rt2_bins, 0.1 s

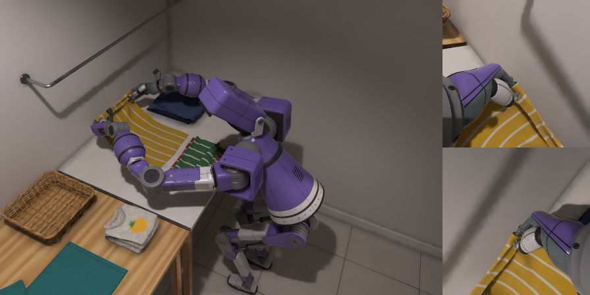R 798 -96 971, 51 81 -28, 71 -59 -39, 0, tips 14 51 120, 22 55 126, 4 55 125, -13 49 122. L 795 121 973, 52 -81 -29, -70 -59 40, 0, tips 16 -50 120, 21 -59 126, 4 -55 123, -13 -52 122. Base. Camera -191 1063 2032, 27 -67 -69, -90 -42 5

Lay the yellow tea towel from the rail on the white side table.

0 129 128 124 128 129 128 254 128 128 128 128 128 128 128 128 128 128 128 128 129 128 123 129 129 129 255 128 128 128 128 128 128 128 128 128 128 128 128 128 128 128
